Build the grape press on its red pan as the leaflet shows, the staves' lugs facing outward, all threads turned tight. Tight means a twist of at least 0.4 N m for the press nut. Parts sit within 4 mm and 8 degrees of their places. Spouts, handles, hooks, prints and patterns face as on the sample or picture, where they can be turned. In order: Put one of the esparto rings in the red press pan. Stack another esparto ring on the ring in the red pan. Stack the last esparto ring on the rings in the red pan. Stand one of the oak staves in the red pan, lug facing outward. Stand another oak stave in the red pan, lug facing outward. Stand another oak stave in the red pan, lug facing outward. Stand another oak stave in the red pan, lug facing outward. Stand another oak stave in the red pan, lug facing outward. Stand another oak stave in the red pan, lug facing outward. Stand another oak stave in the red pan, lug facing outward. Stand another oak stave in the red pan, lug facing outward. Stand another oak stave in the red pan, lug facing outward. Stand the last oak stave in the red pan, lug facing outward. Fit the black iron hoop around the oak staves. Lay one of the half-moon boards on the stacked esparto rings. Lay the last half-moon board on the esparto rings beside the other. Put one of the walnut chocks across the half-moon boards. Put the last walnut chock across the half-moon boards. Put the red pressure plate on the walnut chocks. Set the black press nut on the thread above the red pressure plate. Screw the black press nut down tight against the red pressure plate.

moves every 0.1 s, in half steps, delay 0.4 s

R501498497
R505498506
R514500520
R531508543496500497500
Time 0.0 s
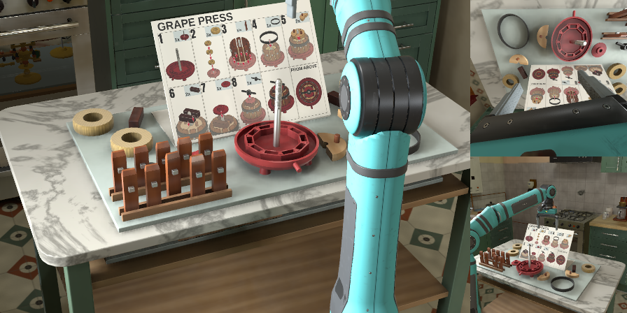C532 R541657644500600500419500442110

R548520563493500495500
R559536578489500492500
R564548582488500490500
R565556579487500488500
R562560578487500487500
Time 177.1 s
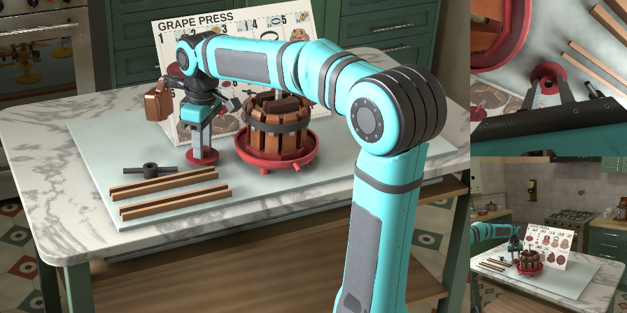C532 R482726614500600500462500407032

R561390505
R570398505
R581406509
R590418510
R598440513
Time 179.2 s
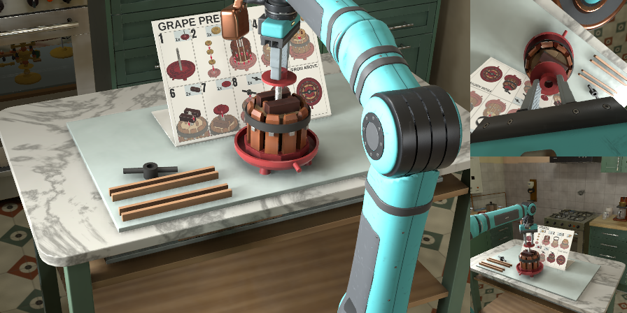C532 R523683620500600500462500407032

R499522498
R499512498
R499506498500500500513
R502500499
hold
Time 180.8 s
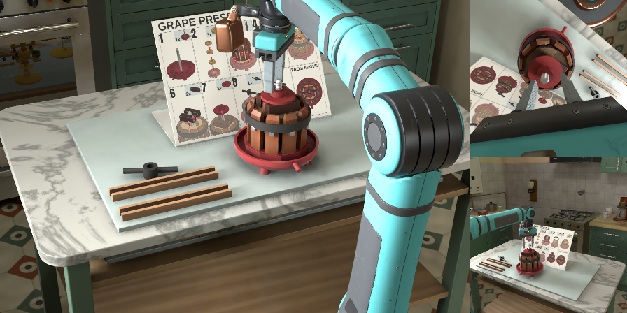C532 R518689619500600500462500408045

R395548461501498502500
R398554462
R401556460499498503500
R402558462499498503500
R406562460
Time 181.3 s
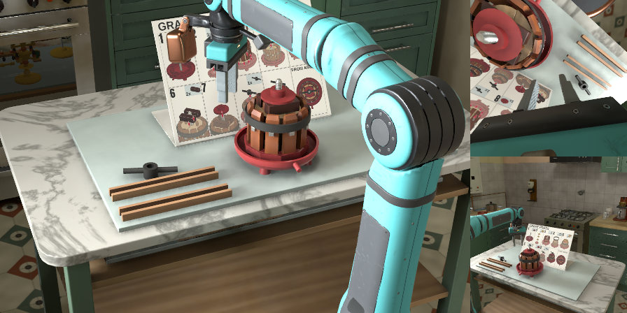C532 R493694613501600500464500407041

R409566461501498502500
R417566464
R426562468498498501500
R444550477
R461538484
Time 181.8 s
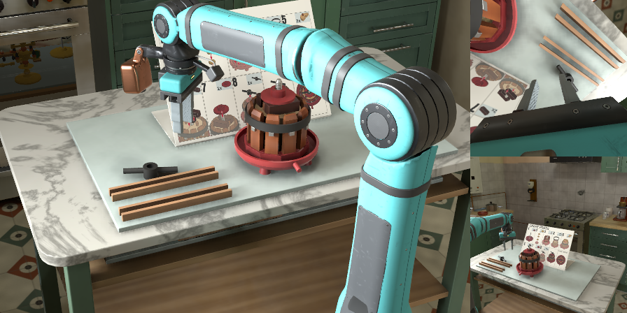C532 R470708604500600500465500406041

R478522488501500502500
R489512492
hold
R499500498
hold
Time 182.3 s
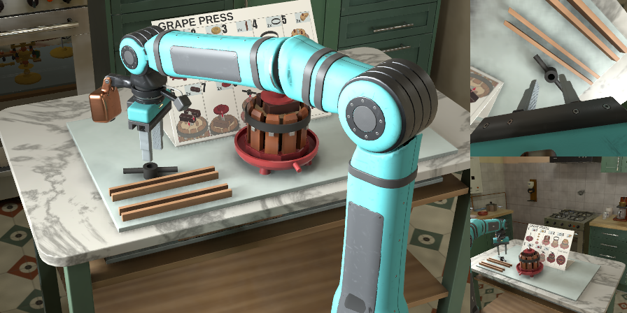C532 R456720599501600500466500406041

hold
R502510499
R502522499
R502534499
R502538499
R502534499
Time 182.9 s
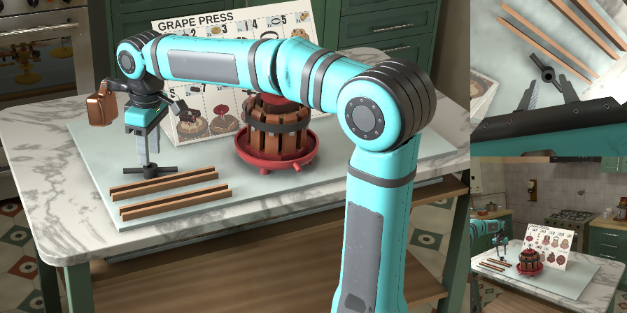C532 R455721598500600500466500406041

R502526499
hold
R502504499
hold
R502498499500500500478
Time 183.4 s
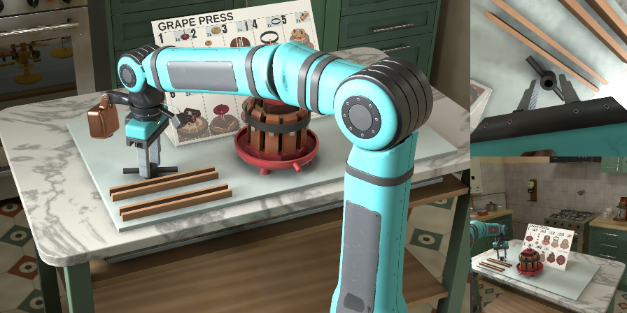C532 R455729598500600500466500406041

hold
hold
hold
R502488499
R502470499
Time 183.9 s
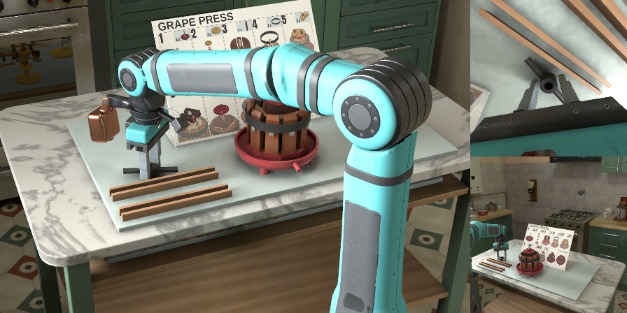C532 R455731598500600500466500406031

R515444499
R539422502
R566408507
R584404511500498500500
R594408513
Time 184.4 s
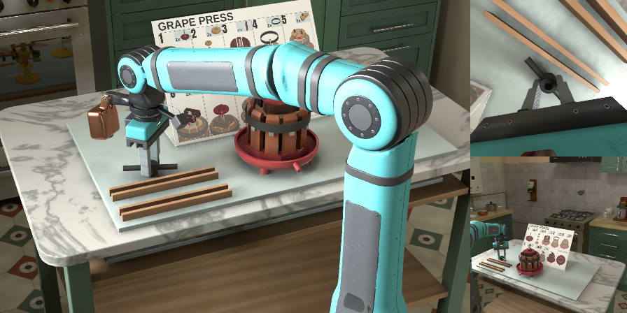C532 R455728598500600500466500406030

R598412516
R601416518499498498500
R603418522499496498500
R607422525
R608426528502496499500
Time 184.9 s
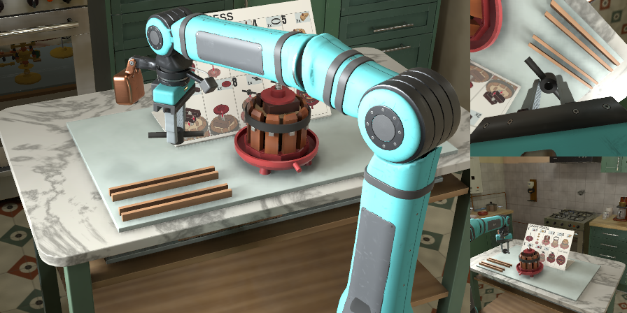C532 R471708600500600500467500406030

R610432532
R611440538501496497500
R609450543
R605464548499496498500
R589478547
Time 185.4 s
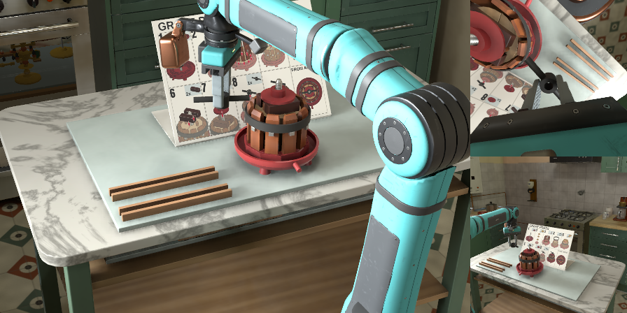C532 R495690606499600500470500405030

R570492541
R544500529
R525504519
R511502508
hold
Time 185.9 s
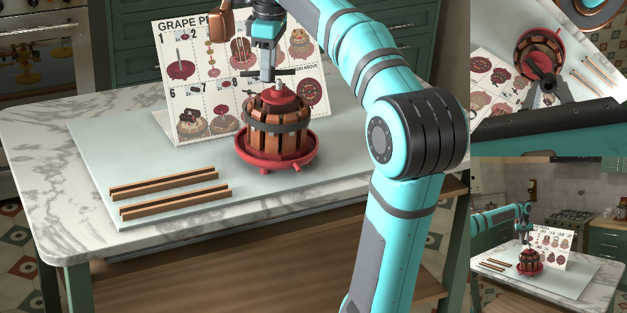C532 R518681616499600499472499404030

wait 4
R502498499
R502500499
R502504499
R501508497
R501510497
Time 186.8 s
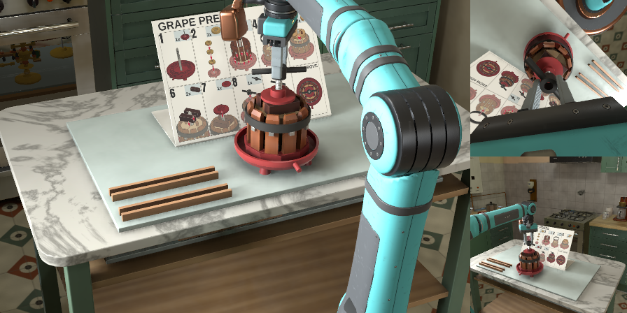C532 R523682619500600499472500404030

R501510497
R501510497
R501510497
R501496497
hold
